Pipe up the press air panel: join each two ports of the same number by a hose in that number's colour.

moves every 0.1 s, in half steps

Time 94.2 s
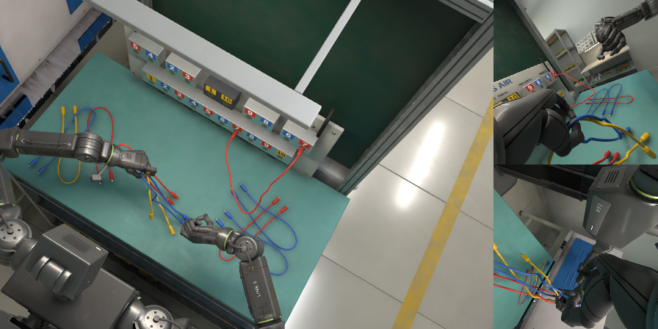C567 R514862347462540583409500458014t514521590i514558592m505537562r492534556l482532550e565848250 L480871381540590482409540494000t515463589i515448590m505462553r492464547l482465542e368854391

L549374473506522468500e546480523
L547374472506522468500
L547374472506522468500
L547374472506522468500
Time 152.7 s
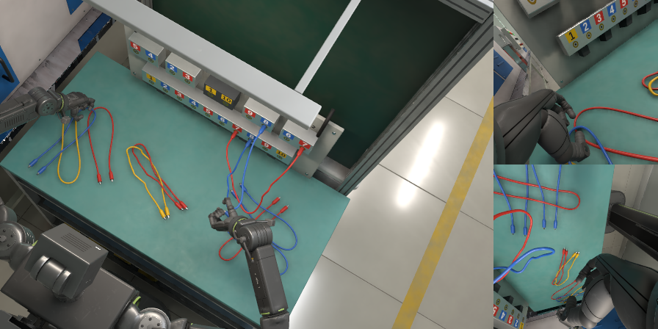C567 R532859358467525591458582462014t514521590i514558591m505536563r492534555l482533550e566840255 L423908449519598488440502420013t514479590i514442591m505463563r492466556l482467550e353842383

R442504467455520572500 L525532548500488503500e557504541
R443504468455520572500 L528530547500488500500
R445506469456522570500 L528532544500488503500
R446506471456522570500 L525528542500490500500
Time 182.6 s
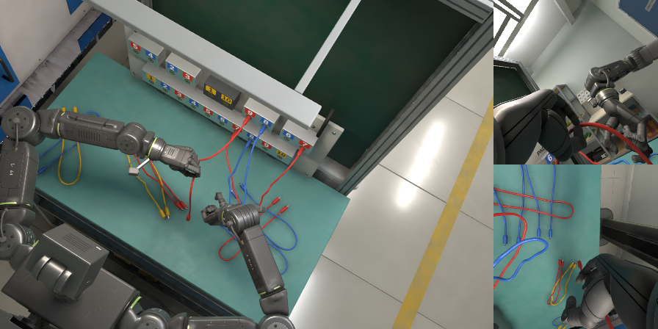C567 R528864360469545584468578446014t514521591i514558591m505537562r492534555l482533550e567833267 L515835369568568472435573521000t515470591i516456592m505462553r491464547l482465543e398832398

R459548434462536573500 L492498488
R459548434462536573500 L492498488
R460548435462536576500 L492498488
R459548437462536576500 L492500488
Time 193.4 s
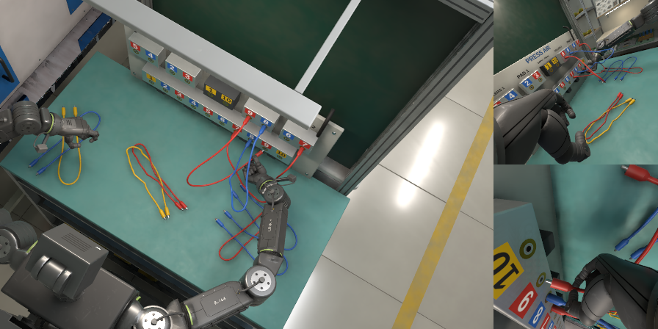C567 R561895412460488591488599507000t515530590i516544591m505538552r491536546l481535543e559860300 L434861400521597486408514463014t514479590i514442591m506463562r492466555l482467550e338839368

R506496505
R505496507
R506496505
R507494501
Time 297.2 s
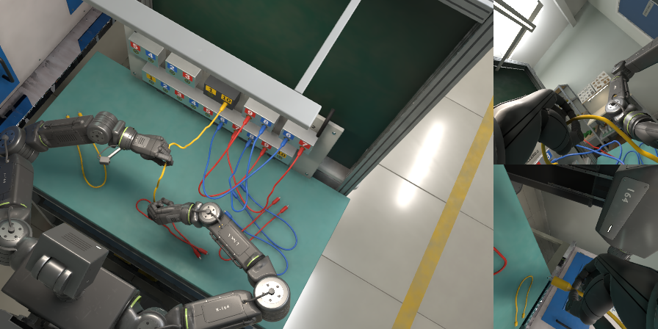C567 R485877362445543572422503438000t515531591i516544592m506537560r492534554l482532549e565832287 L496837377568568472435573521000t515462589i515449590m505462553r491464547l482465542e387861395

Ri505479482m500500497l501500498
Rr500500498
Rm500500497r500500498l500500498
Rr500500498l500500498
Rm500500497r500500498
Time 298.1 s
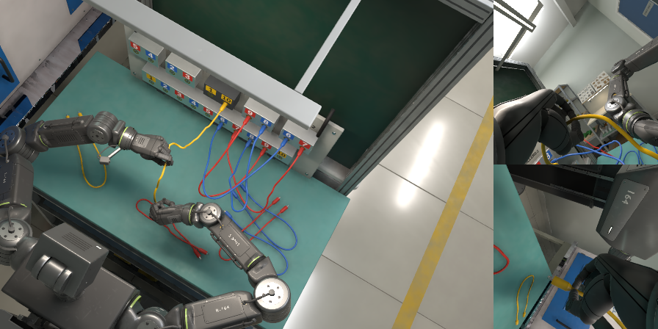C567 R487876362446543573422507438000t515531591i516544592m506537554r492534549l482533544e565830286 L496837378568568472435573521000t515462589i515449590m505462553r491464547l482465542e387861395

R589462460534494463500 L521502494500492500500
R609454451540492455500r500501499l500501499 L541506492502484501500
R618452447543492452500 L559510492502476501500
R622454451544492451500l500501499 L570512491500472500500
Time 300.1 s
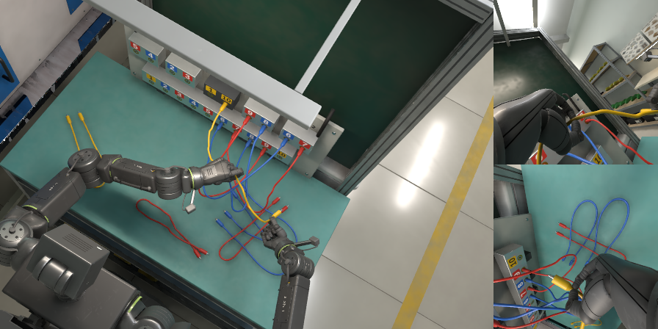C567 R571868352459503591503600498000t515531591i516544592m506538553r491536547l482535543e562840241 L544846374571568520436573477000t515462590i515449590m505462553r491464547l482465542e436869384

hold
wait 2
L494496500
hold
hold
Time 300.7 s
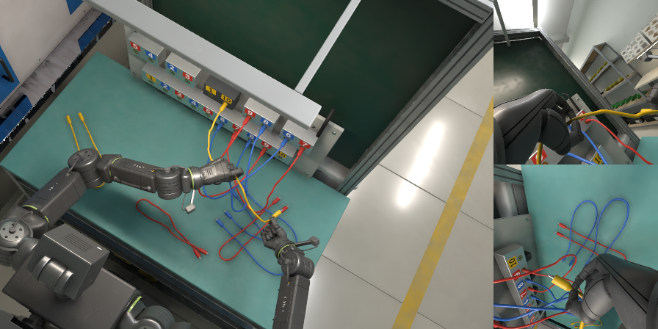C567 R571868352460503591503600498000t515531591i516544592m506538553r491536547l482535543e562841241 L544846374571568520436573477000t515462590i515449590m505462553r491464547l482465542e435869384

R497498497
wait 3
Lt502491494i502509496m500500501r500500501l500501501
Lt500506501i500499499m500501505r501502503l501501503
Lt498520501i498489501m500501507r501501505l500501504
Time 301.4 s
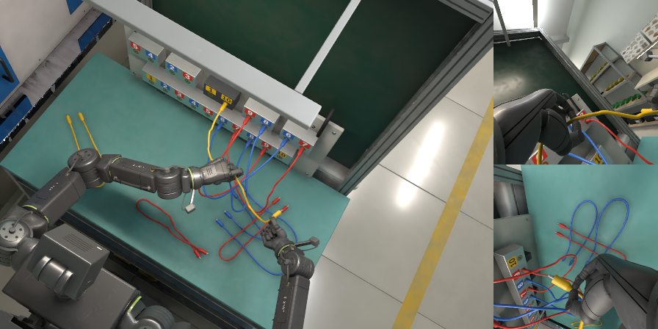C567 R571868352460503591503600498000t515531591i516544592m506538553r491536547l482535543e562841241 L544845374571568520436573477000t515464590i516449590m505463556r492465549l482466544e435869384

Lt498523502i497486501m500499506r500501507l500501504
Lt499521501m500500505r500500506l500501503
Lt499510500
Lt500502499l500500501
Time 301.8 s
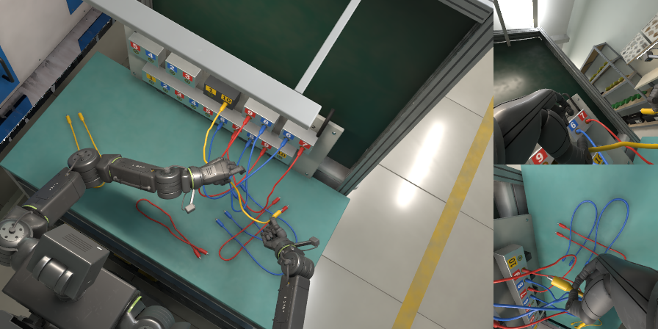C567 R571868352460503591503600498000t515531591i516544592m506538553r491536547l482535543e562841241 L544845374571568520436573477024t514486591i513435591m505463562r492466555l482467548e435868384

Lm500500501l500500501
Ll501501502
L496498499
L483488496
R497498500 L465470492
R505510510 L437460491497500503500
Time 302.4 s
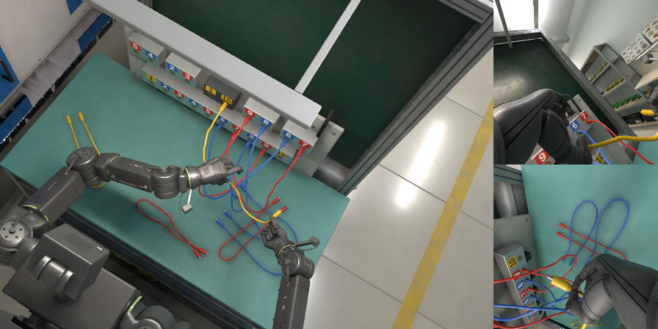C567 R571868352460503591503600498000t515531591i516544592m506538553r491536547l482535543e562841241 L541843374571568520436573477024t514486591i513435591m505463562r492466556l482468550e434868385

R518526525 L409460496495500509500e448476534
R533544541 L380480509490500515500e421478541
R543558555 L360504523486502522500t499500500e393486543
R545564561 L350526533482502527500e374494538
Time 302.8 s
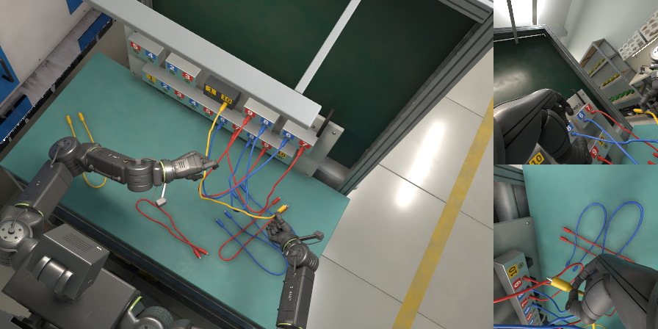C567 R577876359459503591503600498000t515531591i516544592m506538553r491536547l482535543e565838248 L521841376564575515430566473024t513486591i513435591m505463562r492466556l482468550e423865391

R547566566501502498500 L346536537481502529500e362494530
R540560570e514502601 L346538537481502529500e343472525
R535554576e509508607 L344536539481504531500e335464513
R525544582 L344536539481504531500e332462497
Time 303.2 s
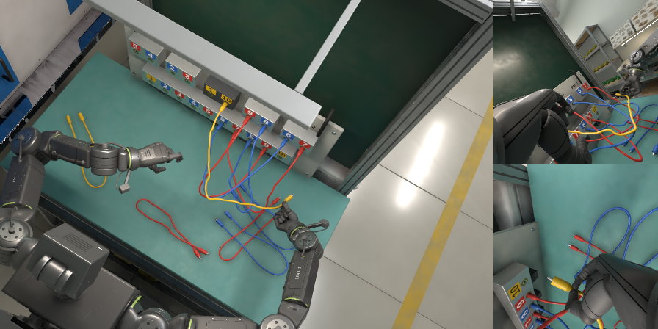C567 R584886371459503591503600498000t515531591i516544592m506538553r491536547l482535543e567838265 L495848382551586506420550468024t513486591i513435591m505463562r492466556l482468550e397862396

R516536587 L344536539480504530500
R502528585 L344538539480502530500
R487522583 L344538539480502530500
R472516576 L346536537480502530500
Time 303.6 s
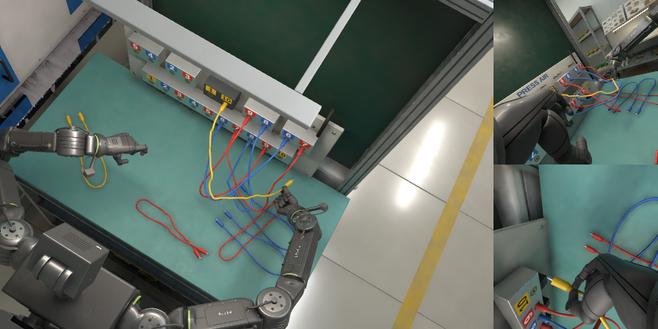C567 R585891386459503591503600498000t515531591i516544592m506538553r491536547l482535543e567841281 L468855389536593496412532464024t513486591i513435591m505463562r492466556l482468550e369858391

R460510569 L351536534481502529500
R454506561 L373530529484502526500
R451502558 L401524524488502521500
R455502554t503520486i504481485 L437514515
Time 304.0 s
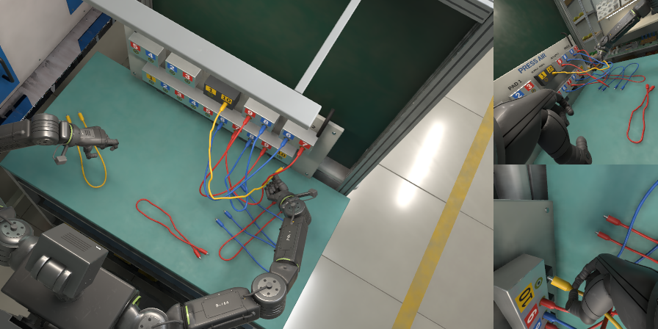C567 R577893397460503591503600498000t515531591i516544592m506538553r491536547l482535543e565843291 L447860394522597487408516463024t513486591i513435591m505463562r492466556l482468550e349851380

R456504549
R469502534
R480500517t503521485i504480484 L498500499499500502500
L498498499
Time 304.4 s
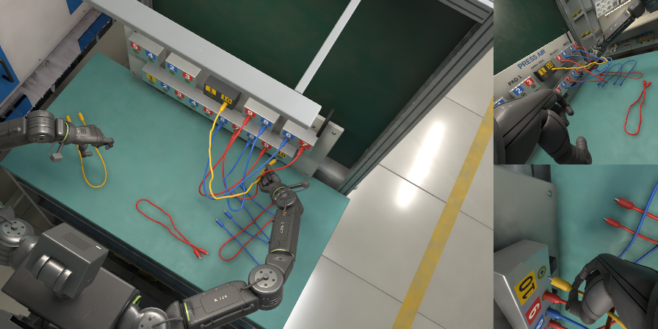C567 R572893403460503592503600498000t515531591i516544592m506538553r491536547l482535543e563843296 L445860394521597486408514463024t513486591i513435591m505463562r492466556l482468550e346850377

Ri505480483
Rt504522484
Ri505479482
hold
L500500497
hold
L500502497
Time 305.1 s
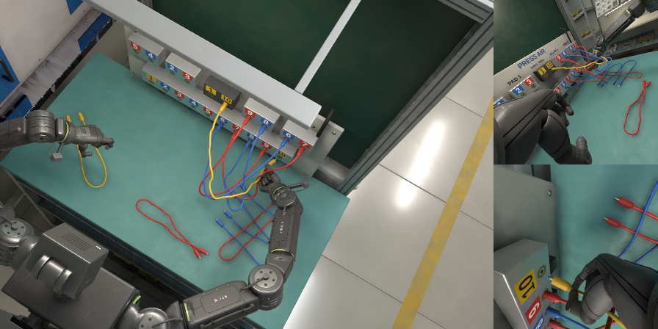C567 R572893403460503592503600498000t515531591i516544592m506538553r491536547l482535543e563843296 L445860394520597485408514463024t513486591i513435591m505463562r492466556l482468550e347850377

hold
hold
hold
R502502501 L500498497
R505506504
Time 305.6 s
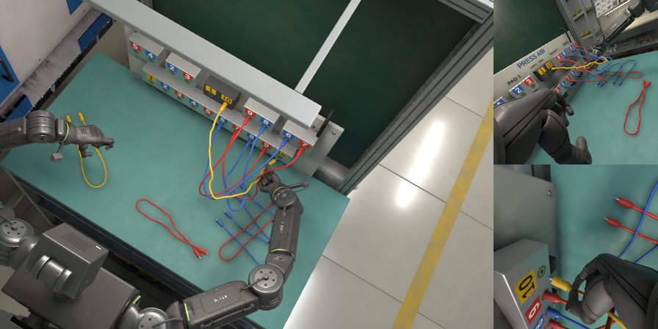C567 R572893403460503592503600498000t515531591i516544592m506538553r491536547l482535543e563843296 L445861394520597485408514463024t513486591i513435591m505463562r492466556l482468550e347850377

R508504506
R509502508
R508498506
R506498505
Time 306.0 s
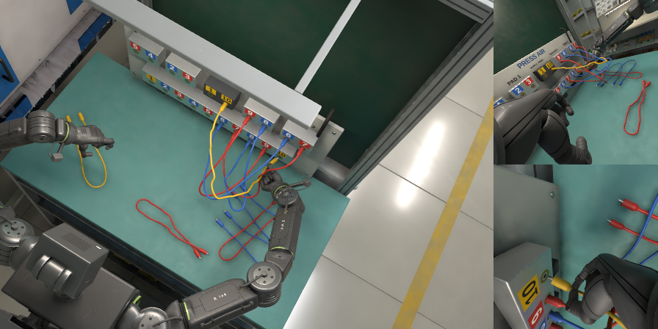C567 R574894404460503591503600498000t515531591i516544592m506538553r491536547l482535543e562844299 L445861394520597485408514463024t513486591i513435591m505463562r492466556l482468550e347850377

R503498505
R505498504
R508496499t503521485i505480484
R514494493t503517489i504484488m500500499r500500499
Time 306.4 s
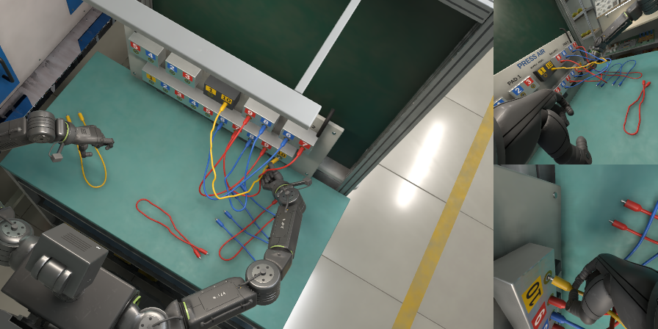C567 R575894405460503591503600498000t515531591i516544592m506538553r491536547l482535543e561845300 L445861394520597486408514463024t513486591i513435591m505463562r492466556l482468550e347850377

R517492489t502513493i503487492
R519492490t502515491i503485490
R517494499t503517489i504484488
R515496510t503519487i504482486
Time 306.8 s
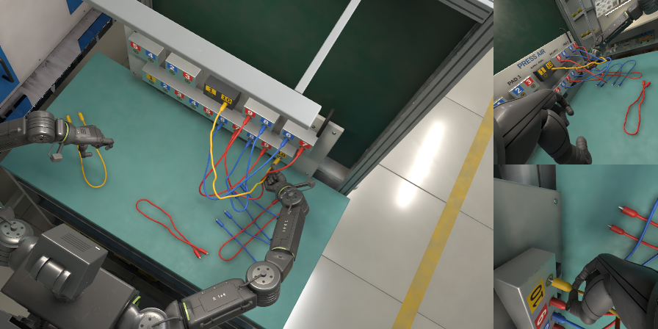C567 R577893404460503591503600498000t514531591i516545593m506538552r491536546l482535542e562845299 L445860394521597486408514463024t513486591i513435591m505463562r492466556l482468550e347850378

R513498519t504521485i505480483
R513500522t504523483i506479481 L502500501
R510500519i505479482
R507502514m500500501
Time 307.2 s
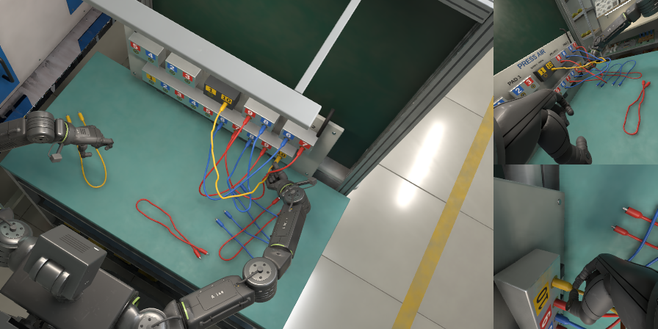C567 R578893405459503591503600498000t514531591i516545592m506538552r491536546l482535542e560846302 L444860394521597486408514463024t513486591i513435591m505463562r492466556l482468550e347850378

R509502511
R512500510
R509498511
R507496511
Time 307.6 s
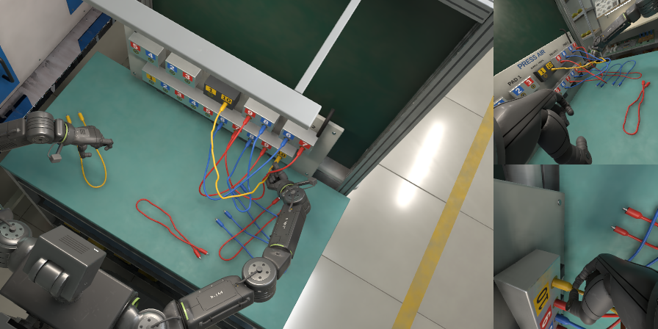C567 R578893405460503591503600498000t514531591i516545592m506538553r491536546l482535542e560847303 L444860394521597486408514463024t513486591i513435591m505463562r492466556l482468550e347850378

R503498505e499490502
R500502497
hold
R500502497
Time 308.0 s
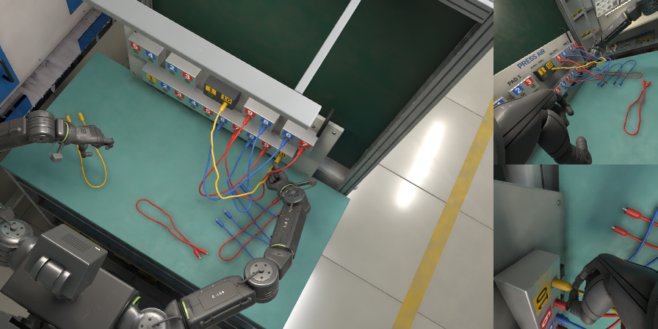C567 R578893405460503592503600498000t515531591i516545592m506538553r491536546l482535542e561845301 L445861394520597485408514463024t513486591i513435591m505463562r492466556l482468550e347850378

hold
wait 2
Rt503520486i504481485r500500501l500500501
Rt501509494i502493493m500499504r500498502l501498502
Rt500495499i499507499m500498507r500497505l501498505
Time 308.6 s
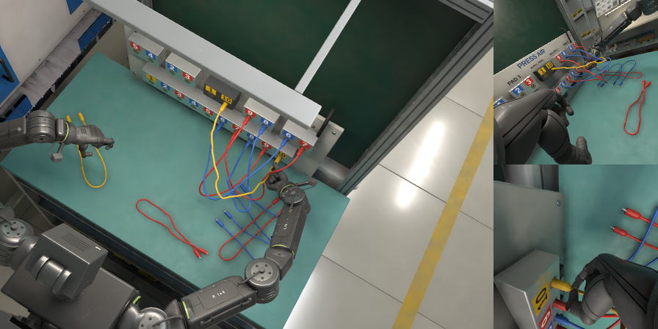C567 R578893405460503592503600498000t514531590i516545592m506537555r492535548l482534544e561845301 L445861394520597485408514463024t513486591i513435591m505463562r492466556l482468550e347850378

Rt500490501i499513500m499500505r500498507
Rt500488502i498514500m500500503r500499507l500499504
R498498499t500491501i499509500m500500502r500500505
Rt500497499i500503500m500500504r500500504l500500502
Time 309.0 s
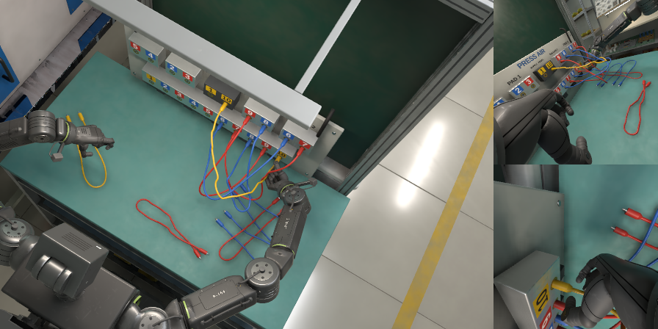C567 R579893405460503592503600498015t514520591i514559591m506536560r492533555l482533548e561845301 L445861394520597485408514463024t513486591i513435591m505463562r492466556l482468550e347850377

Rt500500499r500501503
Ri500499500l500500502
Rt500501500r500501502
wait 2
R502498488
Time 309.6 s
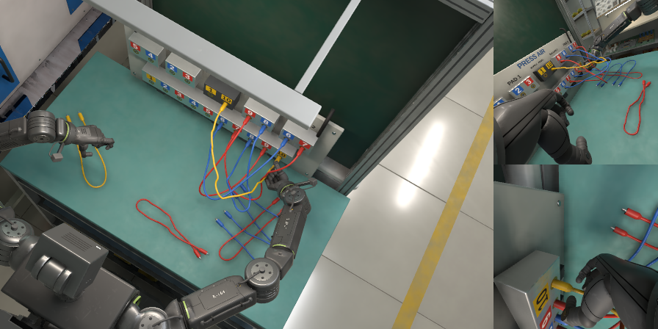C567 R579893405460503591503600498014t514521591i514558591m505537563r492534557l482533550e561845301 L445861394520597485408514463024t513486591i513435591m505463562r492466556l482468550e347850377

R509498471r500501500
R522496446
R536492420r500500499
R544486401
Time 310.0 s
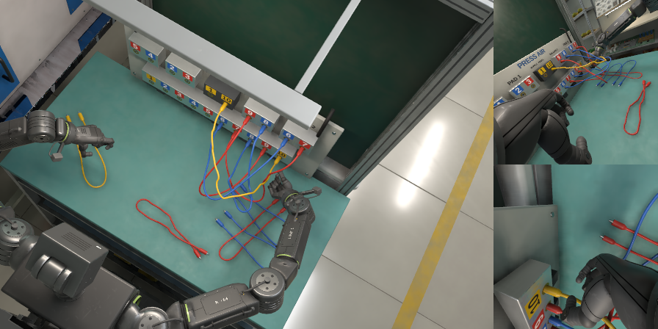C567 R583892396460503592503600498014t514521591i514558591m505537563r492534557l482533550e564844294 L445861394521597485408514463024t513486591i513435591m505463562r492466556l482468550e347850377

R548480387
R541472377498498499500
R524460369497498497500
R507448365497498495500e504464368
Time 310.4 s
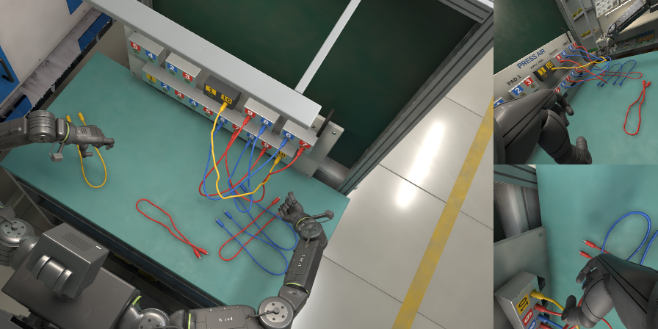C567 R589888375460504592505600497014t514521591i514558591m505537563r492534556l482533550e567841275 L445861394520597485408514463024t513486591i513435591m505463562r492466556l482468550e347850377

R491440362496500492500
R481436361495498490500
R477436360495498490500
R478436361494498492500
